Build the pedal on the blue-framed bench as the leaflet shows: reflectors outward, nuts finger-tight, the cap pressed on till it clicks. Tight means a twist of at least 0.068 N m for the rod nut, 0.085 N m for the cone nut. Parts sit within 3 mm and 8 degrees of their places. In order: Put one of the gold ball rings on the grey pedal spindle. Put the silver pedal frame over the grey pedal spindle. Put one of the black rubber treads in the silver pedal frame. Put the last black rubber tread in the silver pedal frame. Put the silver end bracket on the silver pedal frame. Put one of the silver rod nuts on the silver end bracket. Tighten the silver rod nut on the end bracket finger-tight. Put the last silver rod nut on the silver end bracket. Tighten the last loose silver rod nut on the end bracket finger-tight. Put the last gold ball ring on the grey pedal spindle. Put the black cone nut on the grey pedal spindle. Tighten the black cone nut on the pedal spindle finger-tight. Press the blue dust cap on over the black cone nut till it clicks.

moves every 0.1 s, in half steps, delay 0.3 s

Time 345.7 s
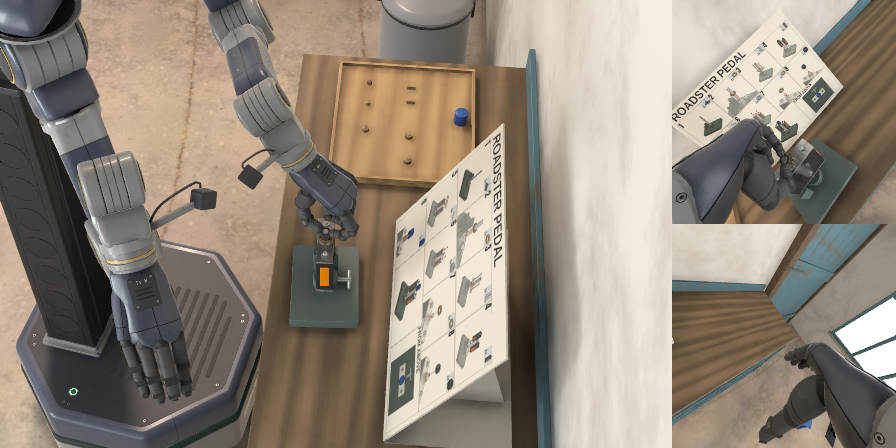C552 R452805433500600500536500407096t515488623i521606624m504606625r487607622l472604602e429821489 L501847511497600493408500539002t518466606i518441608m507456566r490460559l479460554e465820599

L498498502500522500500m500499499r500499499l500499499
L498498502500526500500
L498498500500526500500
L498498500500528500500i505522485r499498499
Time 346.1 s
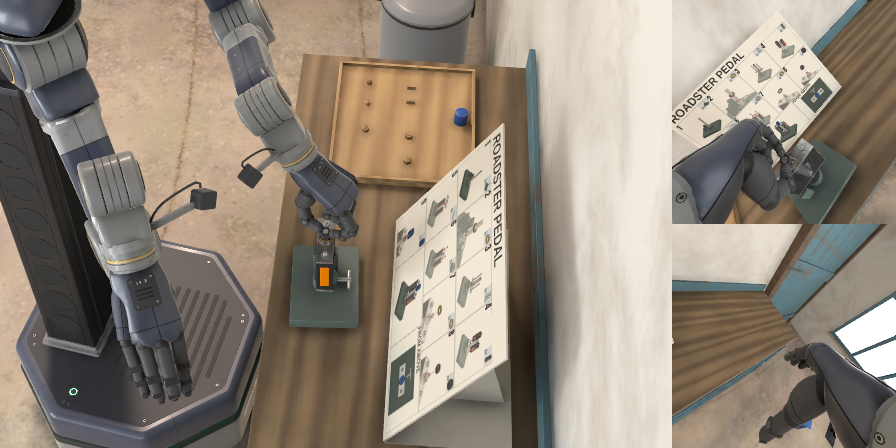C552 R452805433500600500536500407096t515488623i521606624m504606625r487607622l472604602e429821489 L502847511497600494411500545002t519466606i518441608m507456563r490459557l478459552e465821601

L498500500500528500500e513498515
L496500500500528500500
L496500498500526500500
L496500498500518500500
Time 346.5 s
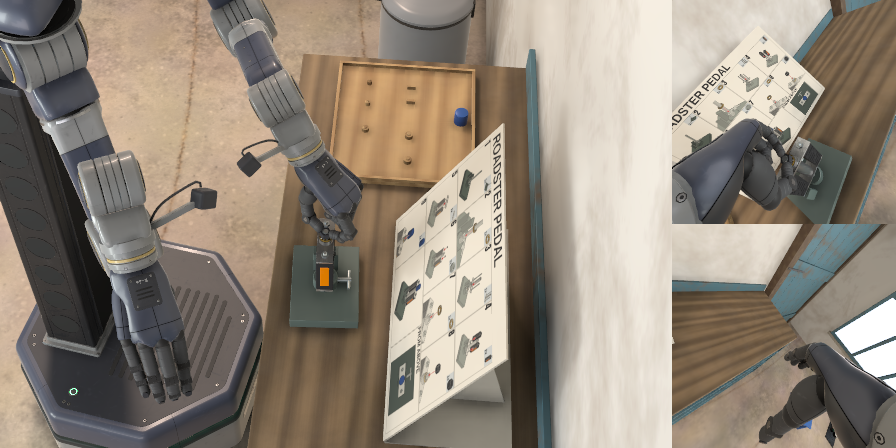C552 R452805433500600500536500407096t515488623i521606624m504606625r487607622l472604602e429821489 L502847511496600494422500562003t521466607i518441608m507455563r490457556l478458551e466821604

hold
hold
Lt499483490i504517488
Lt499494497i501507497
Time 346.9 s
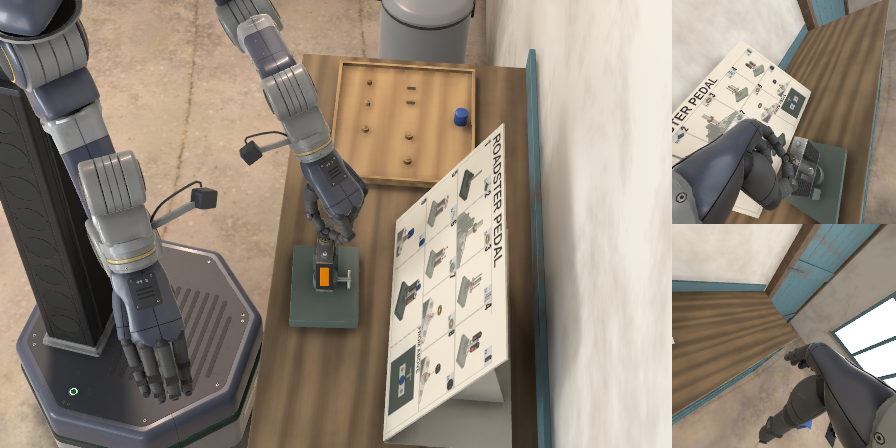C552 R452805433500600500536500407096t515488623i521606624m504606625r487607622l472604602e429821489 L502846511495600495432500573003t521466607i518441609m507455563r490457556l478458551e467821605

Lt500501500i500499500
Lt500502500i500498500
Lt501504502i500496500
Lt501505501i500496500
Lt498504500i499495499m500501505r500502504l501502503
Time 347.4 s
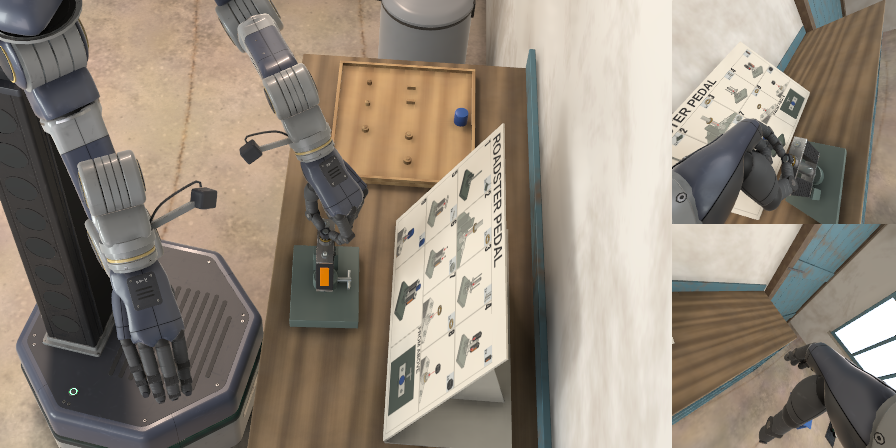C552 R452805433500600500536500407096t515488623i521606624m504606625r487607622l472604602e429821489 L502847511495600495432500573005t520467607i518439609m507455563r490457556l478458551e467821605

Lt497501499i499498499m500501506r500501503l500501503
Lm500500506r500502507l501502505
L498498504m499500506r500501504l500501503
Lm499500505
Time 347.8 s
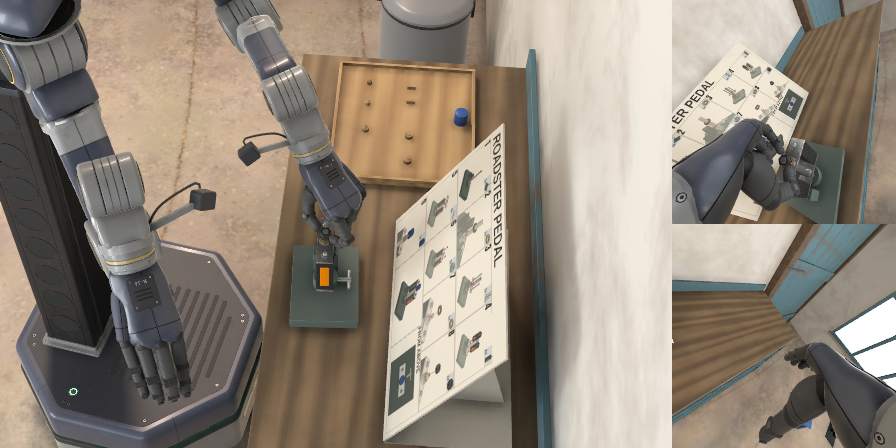C552 R452805433500600500536500407096t515488623i521606624m504606625r487607622l472604602e429821489 L501847511495600495432500573012t520472607i517434609m507456565r490458558l478459552e467820605

L498498502m500501504r500500502l500500502
L498498502500494500500m500500502
L498498504500462500500r500500502
L498498504498432500500r500500502l501500502
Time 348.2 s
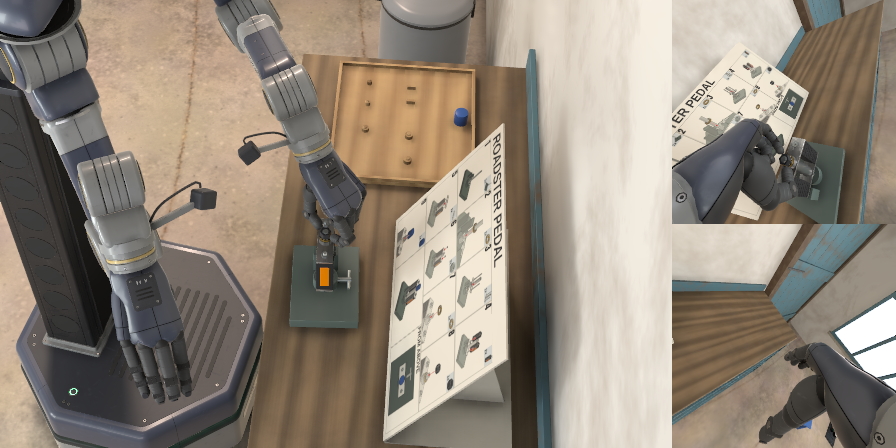C552 R452805433500600500536500407096t515488623i521606624m504606625r487607622l472604602e429821489 L502847511495600495432500573011t518471607i517434608m506456573r490459563l478460557e467821605

L498498502498450498500
L498498502500482498500t499500500
Lr500501501
hold
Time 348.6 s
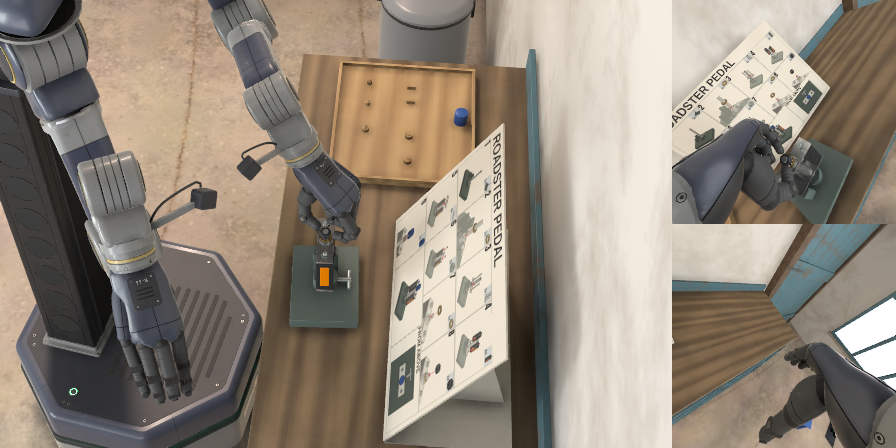C552 R452805433500600500536500407096t515488623i521606624m504606625r487607622l472604602e429821489 L501847511497600493413500549011t518471607i517434608m506456574r490459565l479460559e466821602

L500498502500500500500t500496500i501505500
L498500500500492500500t500495500
L498500498500486500500i501506500
L498498498500490500500t500500499i500506500
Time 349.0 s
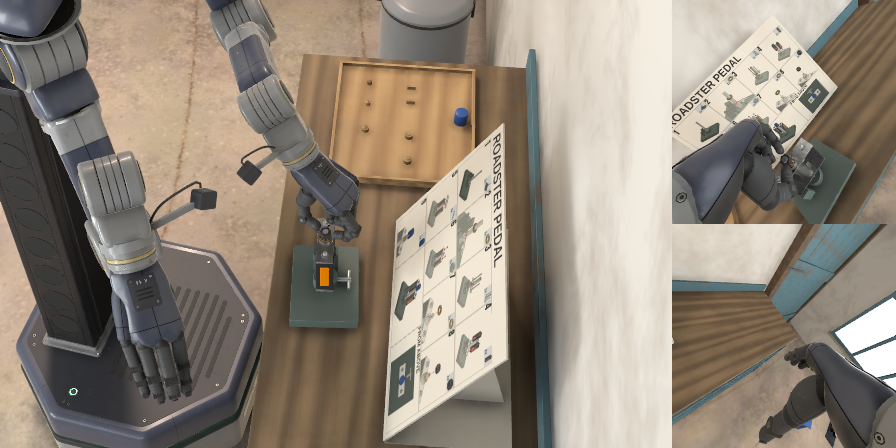C552 R452805433500600500536500407096t515488623i521606624m504606625r487607622l472604602e429821489 L502847511497600493411500545010t517471607i517435608m506456574r490460566l479460559e465820601

L500498502t500503499i500506499
Lt501498498i501504498
Lt502488494i503511492m500500498r500500498l500500498
Lt503480490i504517488m500500497r500500497
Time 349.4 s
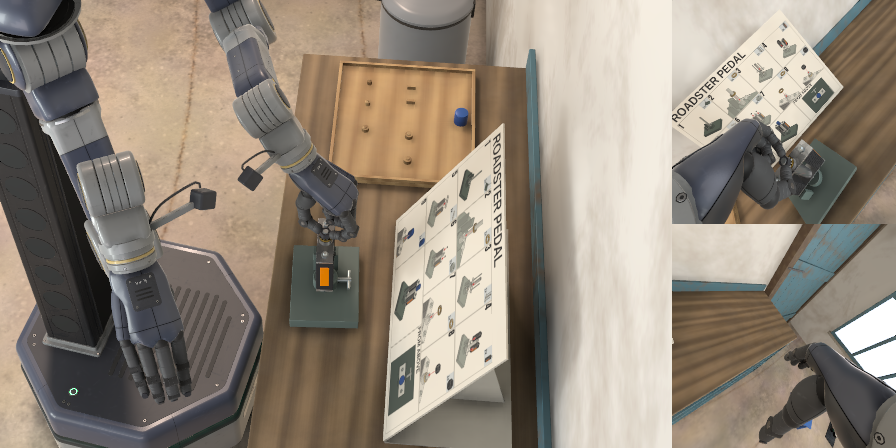C552 R452805433500600500536500407096t515488623i521606624m504606625r487607622l472604602e429821489 L502847511498600494408500539005t517469607i518441609m506456574r490460566l479460559e465820599

Lt502478488i503519486m500500497r500500497l501500497
Lt502477487i503521485m500500497r500500497
Lt503477486m500500497r500500497l501499498
Lm500500497r500500497l500500498
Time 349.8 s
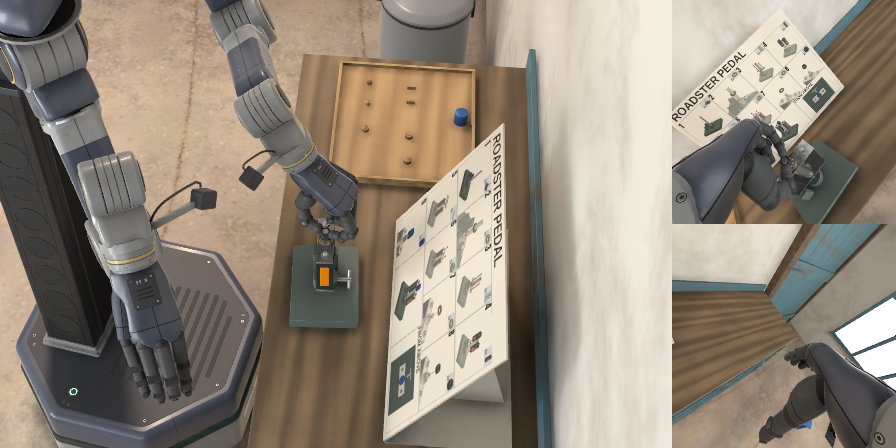C552 R452805433500600500536500407096t515488623i521606624m504606625r487607622l472604602e429821489 L502847511498600493408500539003t517467606i519442608m506456571r490460564l479460557e465820599

Li505522484m500500497r500500497l500500498
hold
L500500504500502500500i505522483m500500497r500499497l500499498
L500502502500510500500
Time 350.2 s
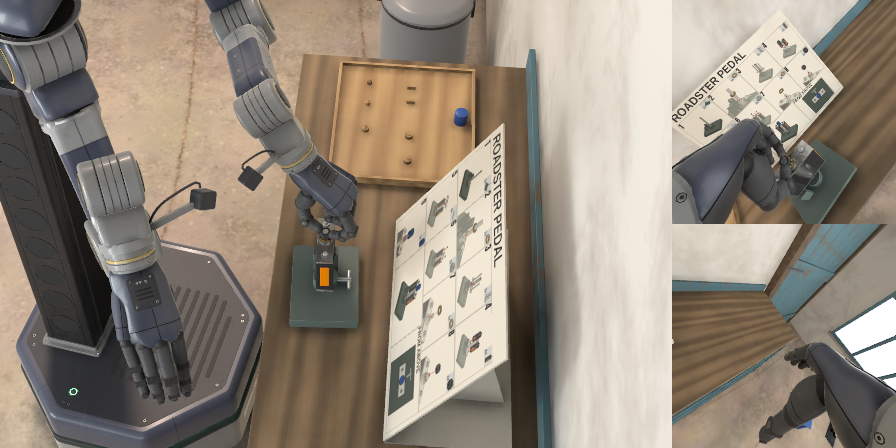C552 R452805433500600500536500407096t515488623i521606624m504606625r487607622l472604602e429821489 L502846511498600493408500539003t517467607i518442609m506456567r490460560l479460554e465820599

L500502502500520500500
L500502502500526500500m500499498r500499499l500499498
L500502502500528500500
L500502500500528500500
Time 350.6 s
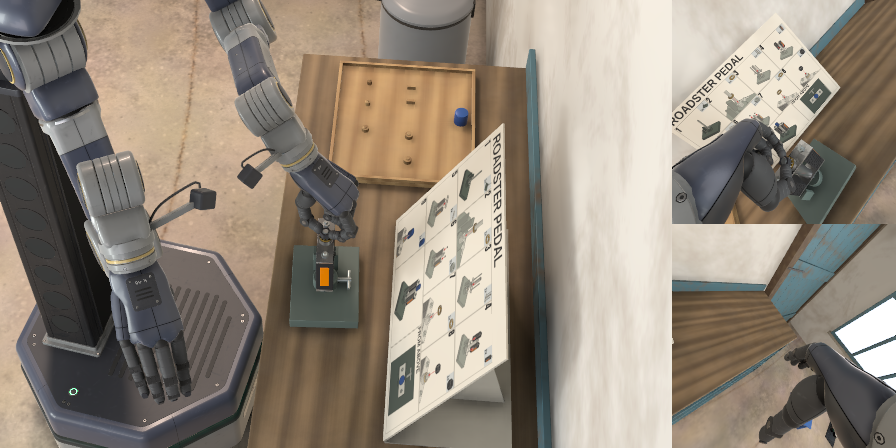C552 R452805433500600500536500407096t515488623i521606624m504606625r487607622l472604602e429821489 L502846511497600494411500546003t518467607i518442609m506456565r490459558l478459553e465820600

L500502500500528500500r500499499
L498502500500530500500
L498502500500528500500
L498502500500518500500t498477486r499499499
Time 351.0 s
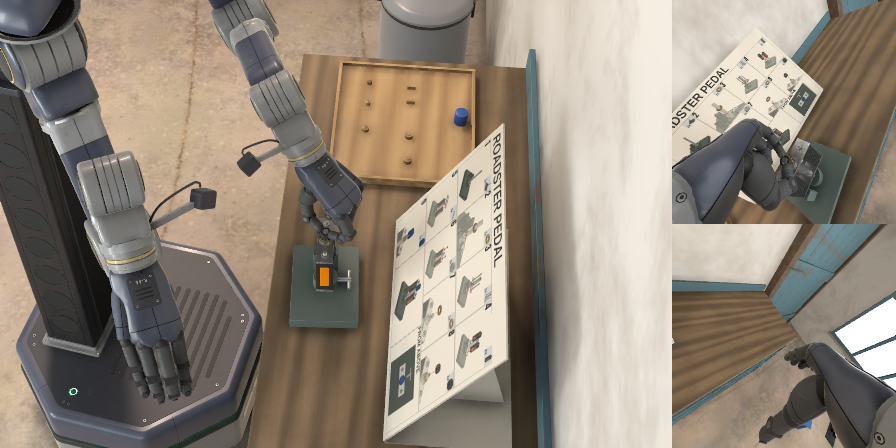C552 R452805433500600500536500407096t515488623i521606624m504606625r487607622l472604602e429821489 L502846511496600494421500561004t520467607i518442609m506455563r490459557l478458551e466820602

hold
hold
Lt498482490i504518488
Lt499494497i502507496
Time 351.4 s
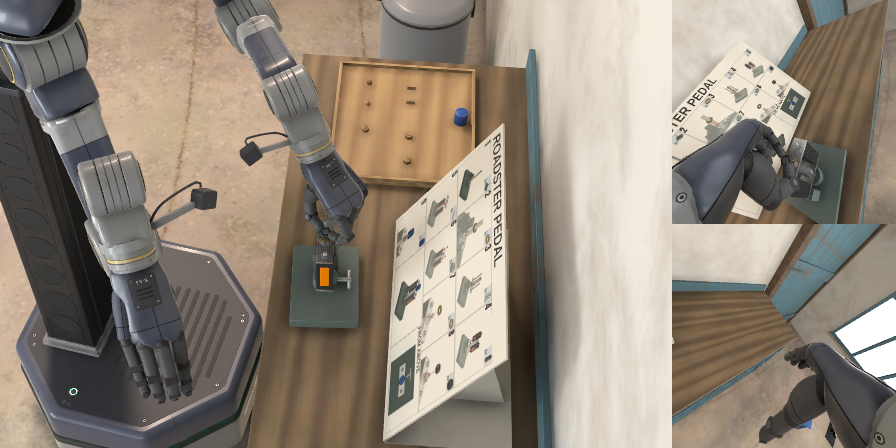C552 R452805433500600500536500407096t515488623i521606624m504606625r487607622l472604602e429821489 L502846511495600495431500572004t522468607i518442609m506455563r490458556l478458551e467820604

Lt500501500i500499500
Lt500502500i500498500
Lt500504501i499496500
Lt500505500i499496500
Lt497504499i499494499m500501505r500501504l501502504
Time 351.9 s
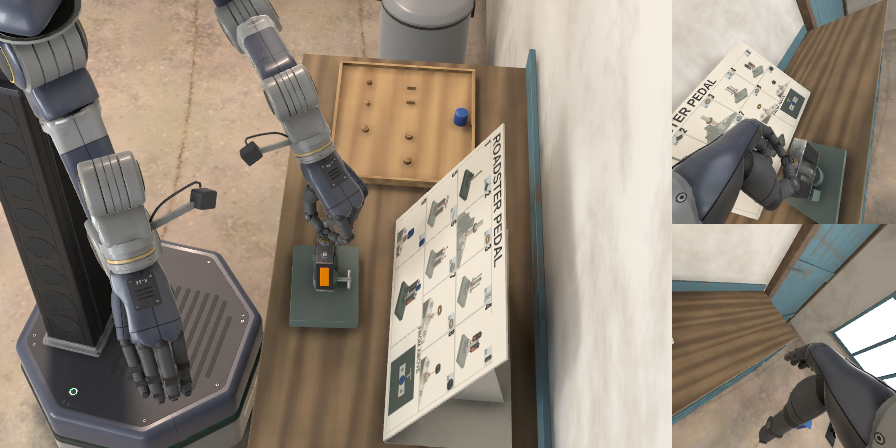C552 R452805433500600500536500407096t515488623i521606624m504606625r487607622l472604602e429821489 L502846511495600495431500572005t522468607i519442609m506455563r490457556l478458551e467820604

Lt497500499i500497499m500502507r500501503l500501503
Lt496498499m500502508r500502506l501502506
Lm500500506l500501503
Lm500499504l500500503
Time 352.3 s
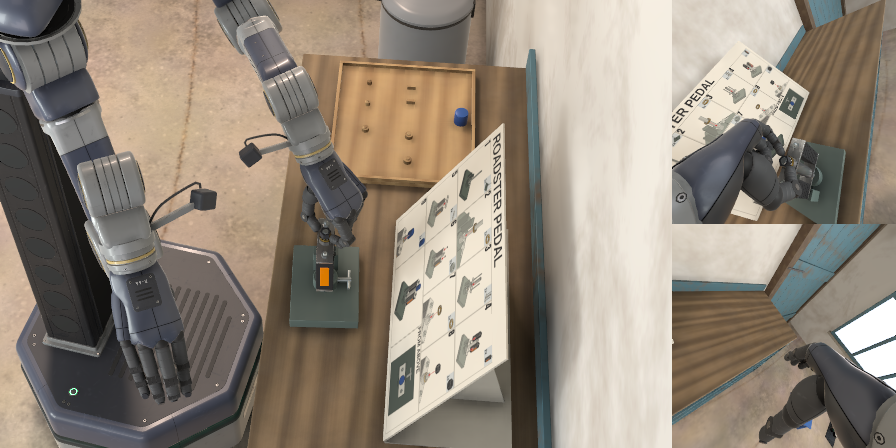C552 R452805433500600500536500407096t515488623i521606624m504606625r487607622l472604602e429821489 L502847510495600495432500573012t522473607i517436609m506456564r490458557l478459551e467821604

L498496502r500500502l500500502
L498496502500494500500r500500502
L498498502500462500500m500500501l501500502
L498500504498434498500r500500502
